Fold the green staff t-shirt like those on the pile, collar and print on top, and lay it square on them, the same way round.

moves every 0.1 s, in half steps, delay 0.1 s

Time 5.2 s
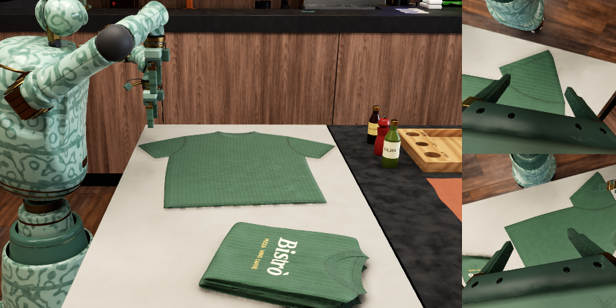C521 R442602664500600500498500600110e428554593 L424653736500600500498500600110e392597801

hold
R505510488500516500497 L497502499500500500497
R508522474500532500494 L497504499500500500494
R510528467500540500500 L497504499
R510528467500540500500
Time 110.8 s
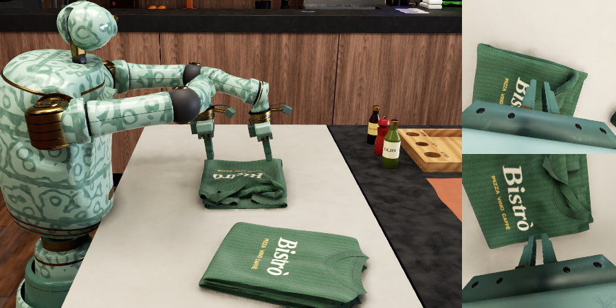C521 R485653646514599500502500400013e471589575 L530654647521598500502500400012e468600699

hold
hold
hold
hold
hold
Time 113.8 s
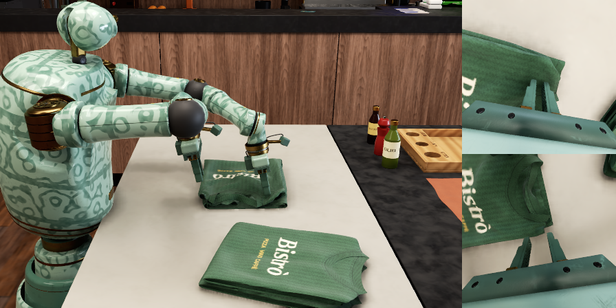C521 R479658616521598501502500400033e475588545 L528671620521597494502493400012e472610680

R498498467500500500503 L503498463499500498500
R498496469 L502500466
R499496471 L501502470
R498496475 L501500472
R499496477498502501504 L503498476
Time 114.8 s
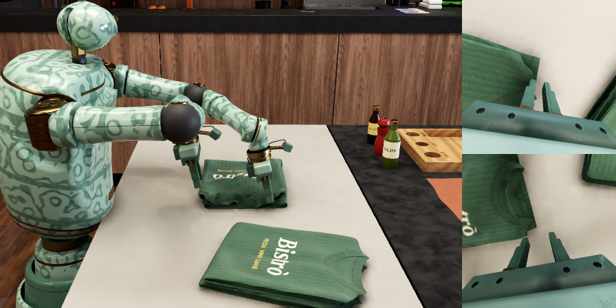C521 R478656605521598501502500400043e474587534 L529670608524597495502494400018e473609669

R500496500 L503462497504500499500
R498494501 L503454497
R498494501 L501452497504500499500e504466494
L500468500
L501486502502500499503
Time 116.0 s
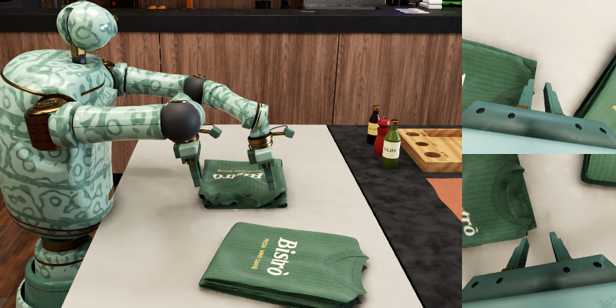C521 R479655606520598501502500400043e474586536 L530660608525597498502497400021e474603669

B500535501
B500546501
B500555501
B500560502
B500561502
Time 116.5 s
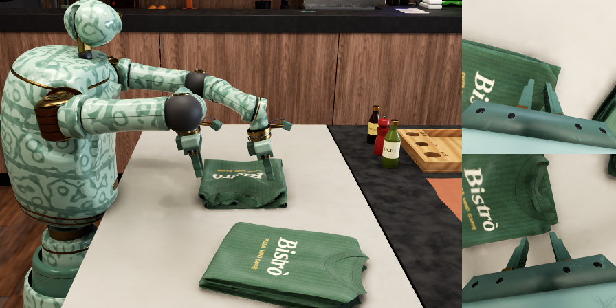C521 R478655628520598501502500400043e474586561 L530660631525597498502497400021e473603694

B500561502
B500557501
B500551501
B500544501
B500533501
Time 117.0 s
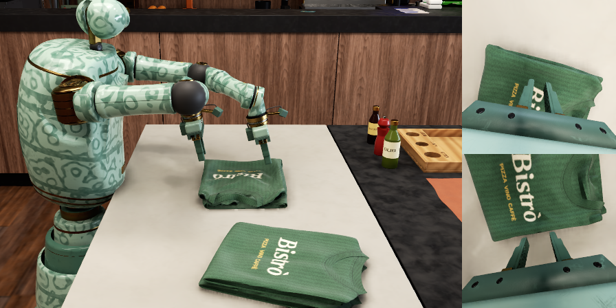C521 R478655659520598500502500400043e474586590 L529660662525597498503497400021e472603723

B500520501
L498498494500500500500
hold
hold
hold
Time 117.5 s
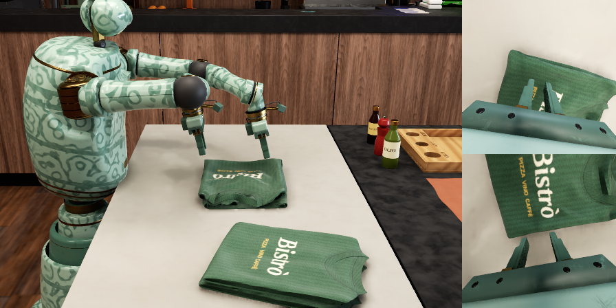C521 R477655666520598501503500400043e474586595 L529660669525597497503497400021e472603728

hold
hold
hold
R503506516497500499503 L502502512498500501505
R508514531494500500504 L507506527496500501511
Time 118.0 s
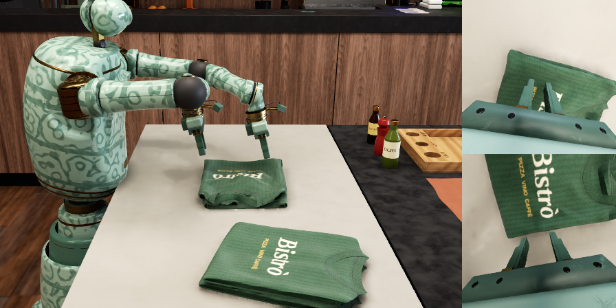C521 R478655666521598501503500400043e474586597 L529660669524597497503497400021e472603729

R510518539492500501500 L509510535494500502500
R512518538492500501500 L509510533494502502506
R512516536493500498500 L507510529494502502500
R512516536493500498500 L508508531494502502506
R510516539493500498500 L509508533494500502500
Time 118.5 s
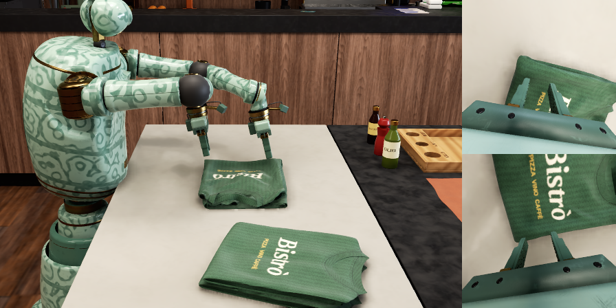C521 R481660675521598494503493400047e475588611 L532662677523597492502492400044e471606736

R510518539492502501503 L509508533494500502506
R510518539492500501500 L508510531494500502500
R511516534493500498500 L507508529494500502500
R505508522 L504504520496500501500
hold
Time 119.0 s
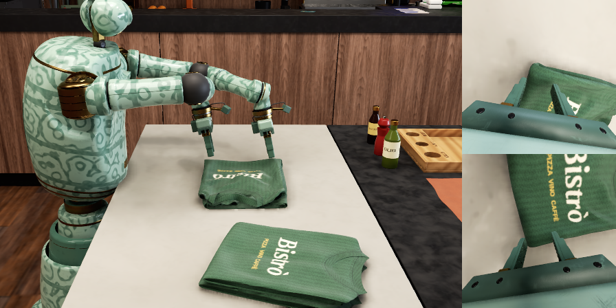C521 R484665685521597487502486401050e474590623 L534665685521597487502487401050e470608742

R500498500
hold
hold
R499510503 L499510498
R498520507 L500518494
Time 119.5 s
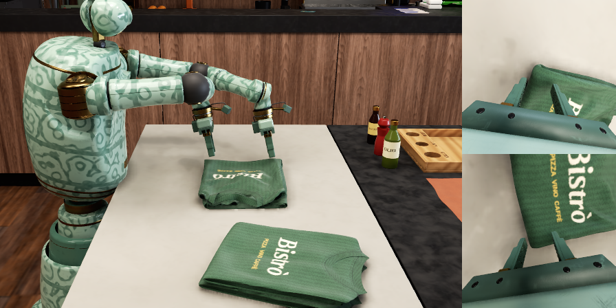C521 R484665686521597487502486401050e474591624 L534665686521597487502486401050e470608742

R499524509 L499522492
R499522509500500500497 L500518494500500500497
R498518507 L499516496500500500497
R499516504 L497516499
R499516503 L497516499
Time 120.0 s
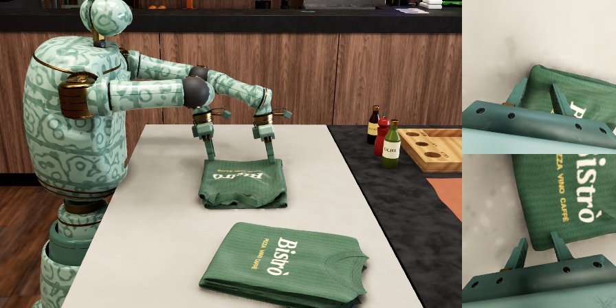C521 R484671687521597487502486401047e473595626 L534670684521597487502486401047e470611740

R498514501 L500514500
R497512499 L500510500
R499508498 L498508501
R500504500
L500502500
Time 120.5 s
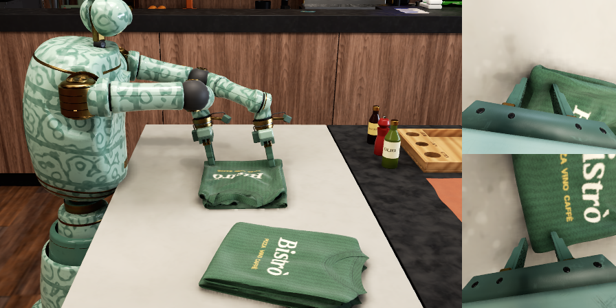C521 R484674687521597487502486401047e473597626 L534673684521597487502486401047e469613740

L500500500
hold
hold
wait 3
R498506501 L497504499
R498512501 L497510499
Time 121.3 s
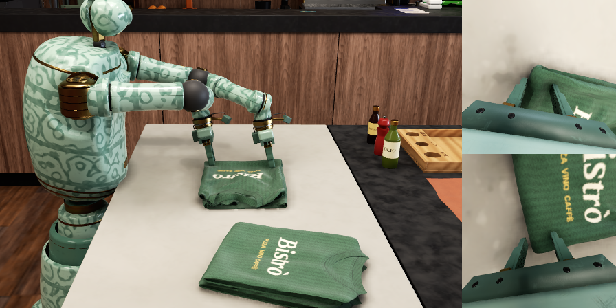C521 R484674688521597487502486401047e473597627 L534674684521597487502486401047e469613740

R500512500 L500512500
R500510500 L500510500
hold
hold
L500502500
hold
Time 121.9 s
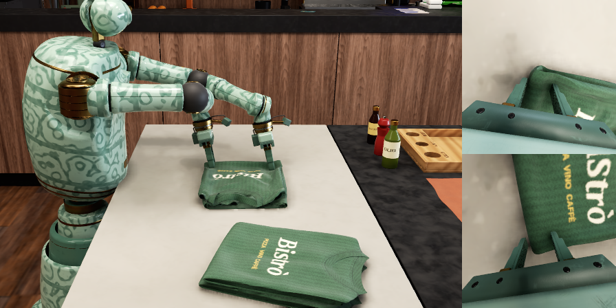C521 R484676688521597486502486401047e473598627 L534676684521597487502486401047e469614739

R499502498500500500494 L500502500500500500492
R499504496 L499502496497500499500
R498504494498500501490 L500502494496500499494
R500504494496500501490 L500504494
R500504494494500500497 L500504494496500501494
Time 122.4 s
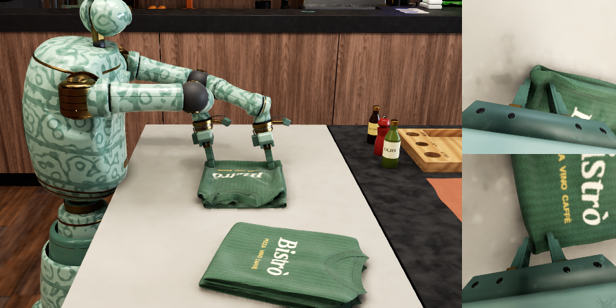C521 R484676687521597485502484401032e473598627 L534676683521597485502484401034e469615739

R499504492494500500500 L499502492494500500500
R499504492494500500493 L500502494492500501495
R499504492492500501500 L500504494492500501500
R499504492492500501494 L500504494492500501494
R499504492492500501500 L500502494491500499500
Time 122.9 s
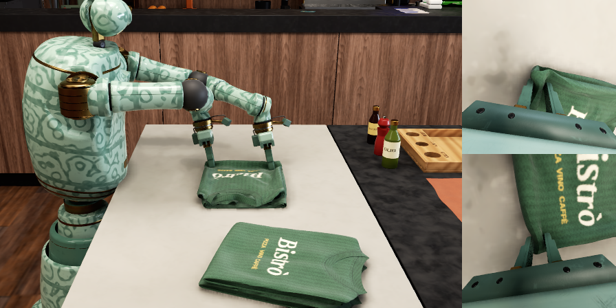C521 R484676685522595478502477403019e472597630 L534676681521595478502477403019e468616740

R497504490490500501492 L500504494491500499492
R498504492487500500500 L500504494489500499500
R500504494487500500493 L501504496487500500494
R500504494487500500500 L501504496487500500500
R500506494490500501500 L501506497489500499500
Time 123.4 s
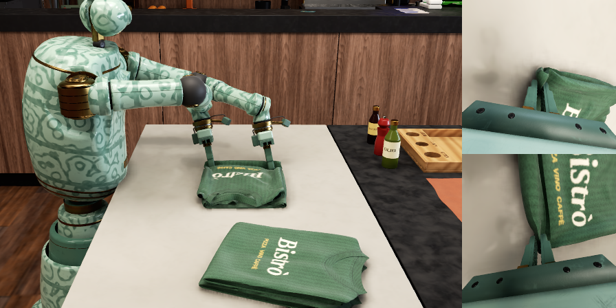C521 R484676684522592469502468405008e471595635 L534675680522593469502468405009e467618743

R499506496494500500500
hold
L501504497
hold
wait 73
R499490492 L500490494
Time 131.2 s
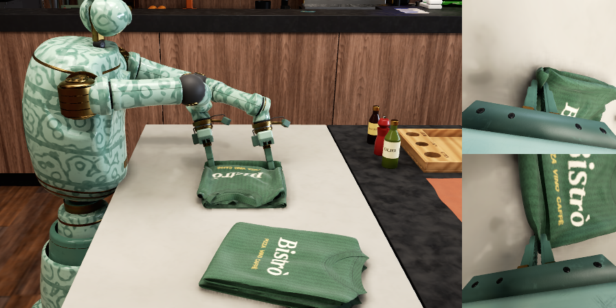C521 R484676684522591466502465406008e470595636 L534675680522592467502465406009e467618744

R498472488 L501472489
R499460485 L502460487e508472498
R498456486 L499456485
R498454488501500502500 L498454488
R499454485 L499454485
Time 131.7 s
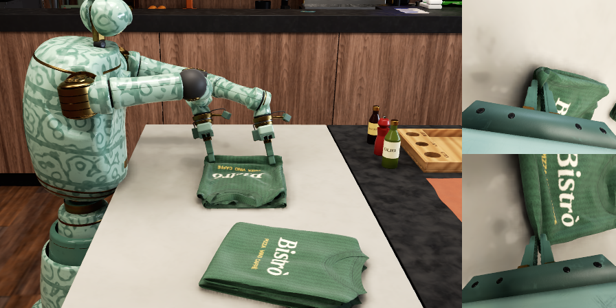C521 R484668681522592467502465406008e471588632 L534668677522592467502466406008e469613744

R499450485 L501450485
R499448484 L499450484
R498446482 L499446484
R498446480 L499448484
R498442480 L500444481
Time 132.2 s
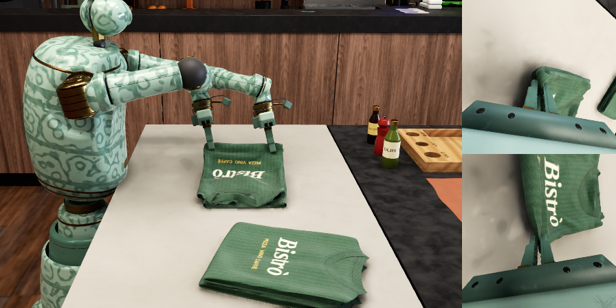C521 R484654677522592467502466406008e472578626 L534655673522592467502465406008e470606741

R498442480 L498444480
R498440480 L498442480
R498440480 L498442482
R498440480 L498442482
R498442480 L497442484
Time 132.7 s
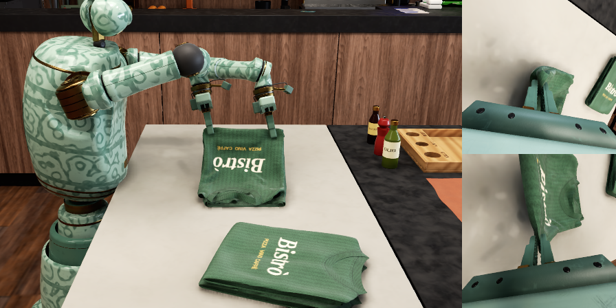C521 R484639671521592467502466406008e470567619 L534640668522592467502466406008e472598737

R496442482 L498442486
R497442484 L498444488
R498442486 L497444490e502462487
R496442487498500501500 L498444492e500460487
R496442489 L498442492498498501500
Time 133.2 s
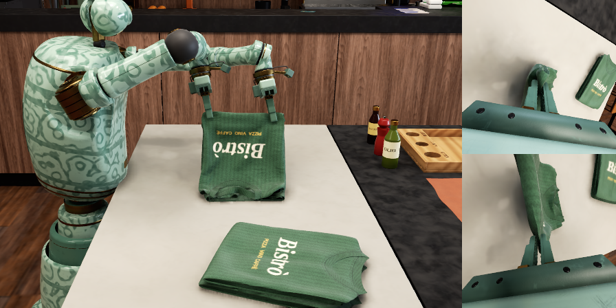C521 R484624667521592467502466406008e466557614 L534625665522592467502466406008e472589733

R497442490498498501500 L498440492
R497442490496498501500 L496442493496498501500
R495442491 L496442493
R495446491498498501500 L496446495498498501500
R495448491498498501500 L496448495498498501500
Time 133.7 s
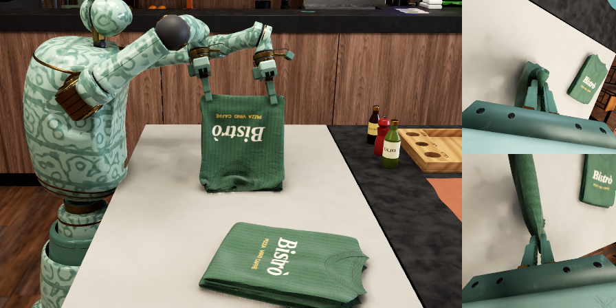C521 R483609665521592466504464407008e460548612 L533611663521591465504464407008e471581730

R496452489496498501500 L496452495
R496456489496498501500 L497456499498498501500
R498460488496492501500 L497460503496492501500
R498464486496486501500 L495464504496486501500
R497466484497482503500 L494466508496482501500
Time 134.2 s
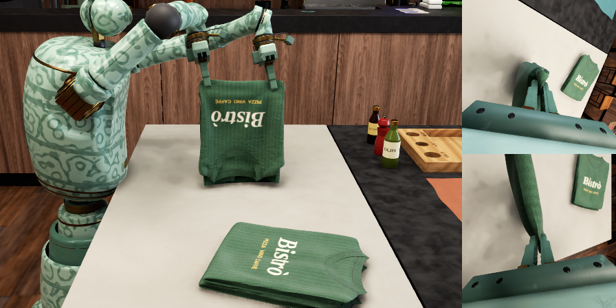C521 R482597662522591465509462408008e455541610 L532599663522591465508462408008e470575727

R497468484497482503500 L494468513497482503500
R499472484497482503500 L494470519497482503500
R498474482496484501500 L492474521497482503500
R498476482497482503500 L491476524497482503500
R498480482497484503500 L493478523496484501500
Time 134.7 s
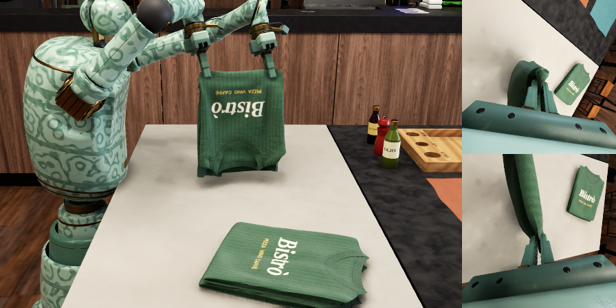C521 R482590657525591466524460411008e450537605 L531592667525591466524460411008e468570732

R498488488496490501500 L494488515498490501500
R498496494498496501500 L498496507
hold
hold
R498498501
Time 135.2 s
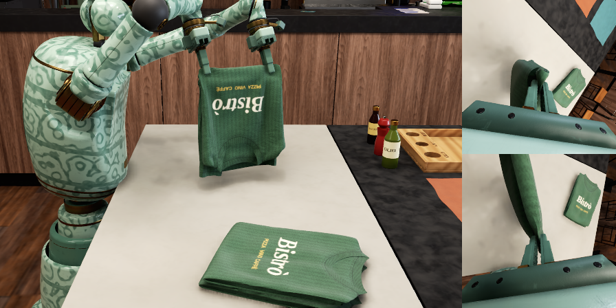C521 R482588655526590467530459414008e449536604 L530590670526590467529459413008e468570734

hold
hold
hold
L498498501500498500500
hold
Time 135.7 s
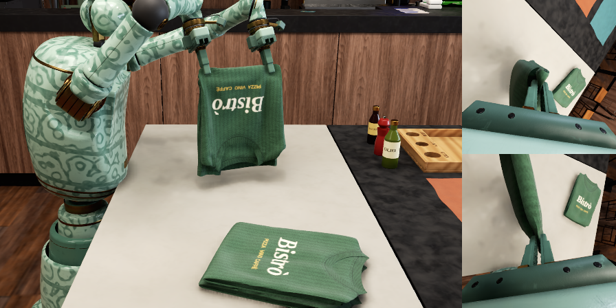C521 R482588655526590466530459414008e449536604 L530590670526590467529459413008e468570734

hold
hold
L499498498
hold
hold
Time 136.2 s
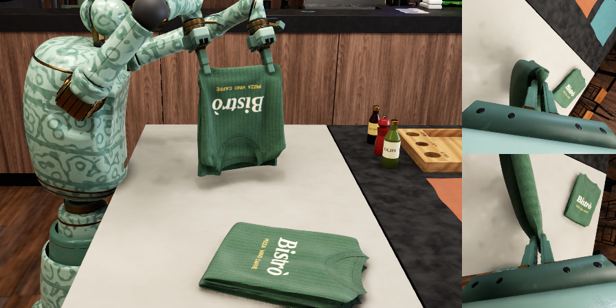C521 R482588655526590466530459414008e449536604 L530590670526591467530460414008e468570734

hold
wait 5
R506496494498490501500 L497496511498492501500e497494516
R513494487496482499500 L499492521496482499500e495490529
R516492484494478500500 L499490528494478500500e491492539
R517492486494478500500 L496492527494478500500
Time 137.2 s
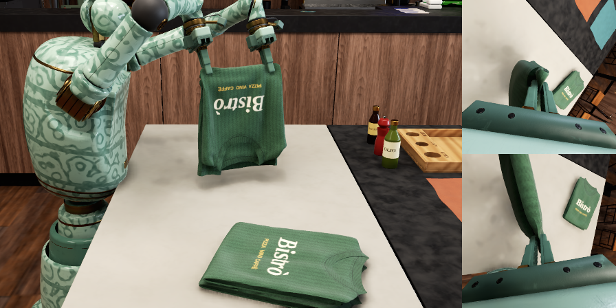C521 R484588654529590467537458417008e449536602 L530589672529590467537458417008e467568739

R517494486496478499500 L496494527494478500500
R519494488496478499500 L498494526496478499500
R521494487494478500500 L499492523496478499500
R520494489494478500500 L497492524494478500500
R520494489494478500500 L497494524494478502500
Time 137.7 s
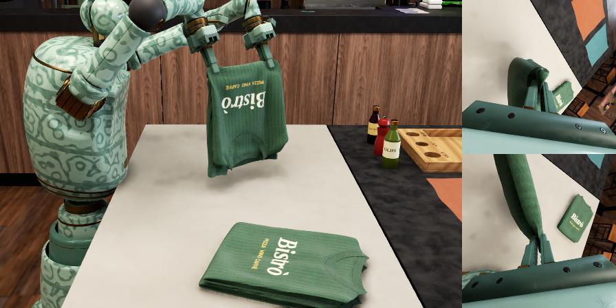C521 R490586650535588469552454428008e448536598 L530588679536588469552454428008e465567747

R520494491496478499500 L497494524496478501500
R522494491496478499500 L496494520496478499500
R523496493494478500500 L496494520494478500500
R522496495494478500500 L498496520494478500500
R522496497494478500500 L498496520496478499500
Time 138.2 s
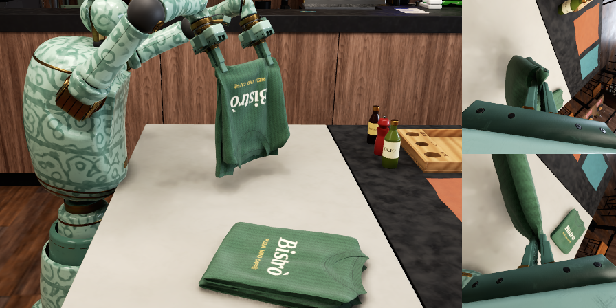C521 R496585648541587472565451442008e448536595 L529587685541587473565451442008e463566752

R524496496496478499500 L497496518495478497500
R525496498497478497500 L495496518497478497500
R525496498496478495500 L495496518496478495500
R525496500496476495500 L493494517496478495500
R527496500496476495500 L492496515496478495500
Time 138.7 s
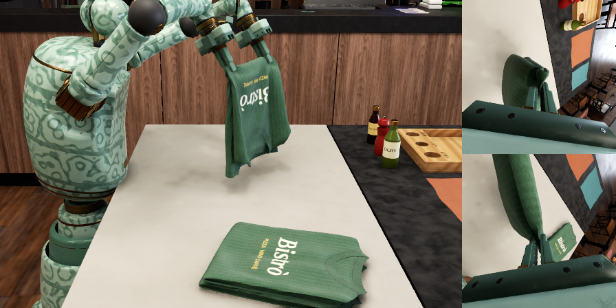C521 R502585647548585478574448458008e449538592 L529586690549585478574447458008e461564756

R527496500496476495500 L492496515497476497500
R527498500498478494500 L492496515496476495500
R529498499498478494500 L490496514496476495500
R531496498496478493500 L490498514496478495500
R531496498496476493500 L490496514496478495500
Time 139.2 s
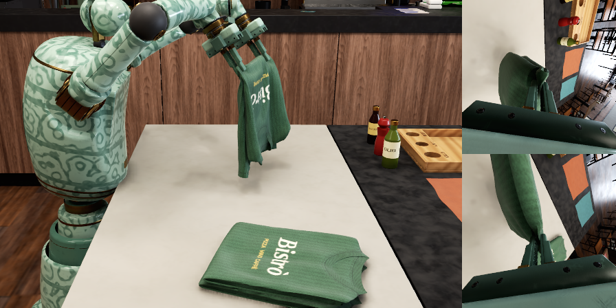C521 R510584647555582487579443475008e451541588 L527586693556582487578443476008e458561759

R530498501496476495500 L488496514497478497500
R532498502496476495500 L487496513497476497500
R534496500496478495500 L487498511496476495500e486478502
R532498500496480495500 L489498510496478495500
R519498500499486496500
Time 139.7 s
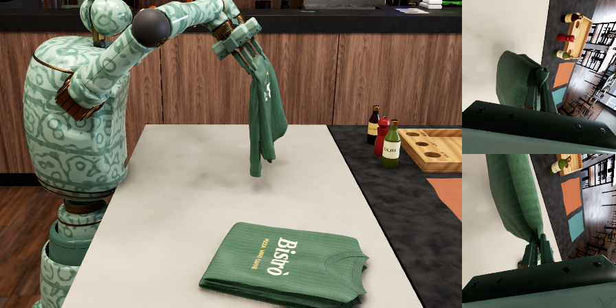C521 R519584647560580496579439494008e453545585 L524586697561579496579439494008e455557760

hold
L498498501500498500500
hold
hold
hold
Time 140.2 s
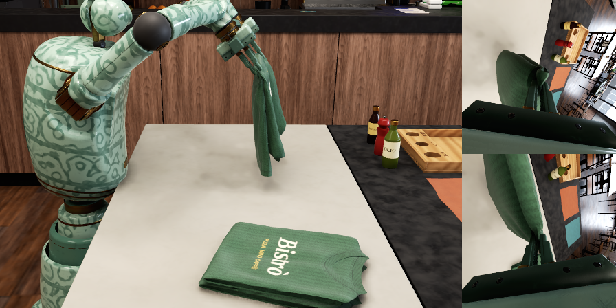C521 R521584647562579498579438497008e453545584 L524586697561579498579439498008e455556760

hold
hold
hold
hold
hold
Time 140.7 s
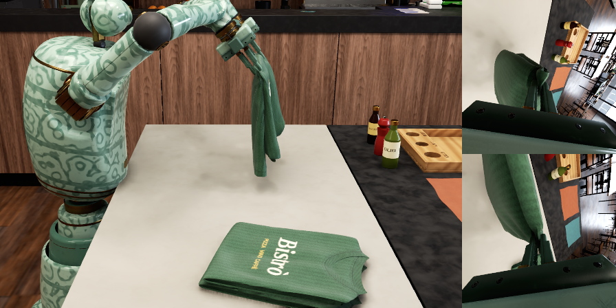C521 R521584647562579498579438497008e453545584 L524586697561579498579439498008e455556760

hold
hold
hold
hold
hold
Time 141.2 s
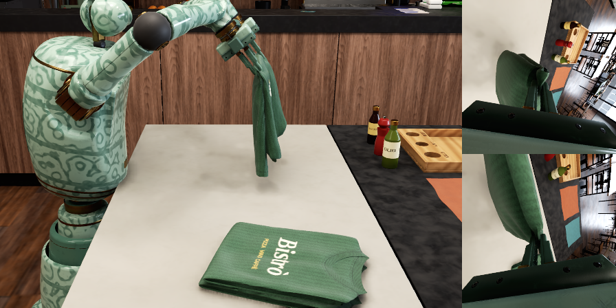C521 R521584647562579498579438497008e453545584 L524586697561579498579439498008e455556760

hold
hold
hold
hold
hold
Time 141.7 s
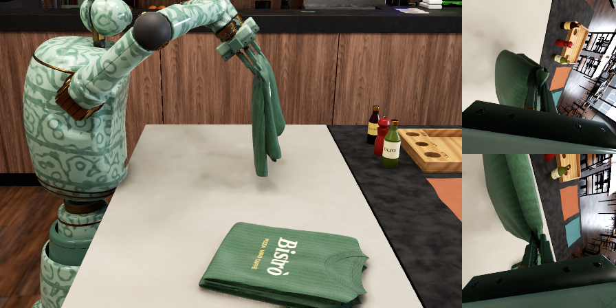C521 R521584647562579498579438497008e453545584 L524586697561579498579439498008e455556760

hold
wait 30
B500499500
B500494498
B500487496
B499479493
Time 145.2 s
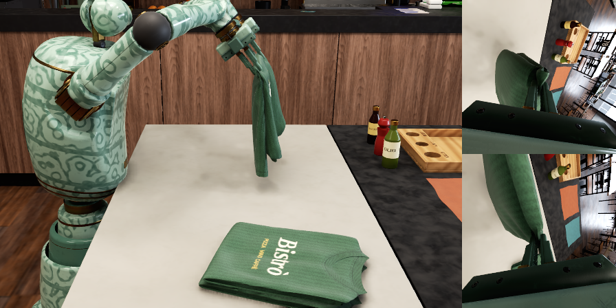C521 R521584645562579498579438497008e453545582 L524586695561579498579439497008e455556757

B498472491
R499498496 B498464489
B498458487
B498452485
B498447483
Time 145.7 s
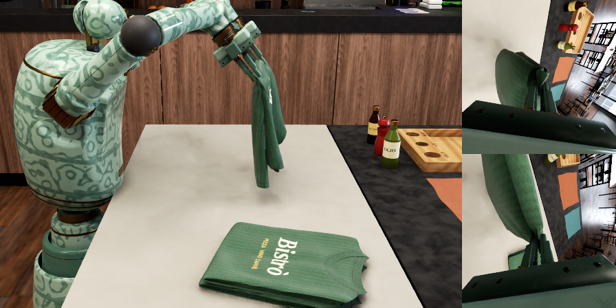C521 R519584619561579495579438493008e448545559 L524586668561579495579439494008e458556734

B497443482
B497440481
B497437480
B497436479
B496435479
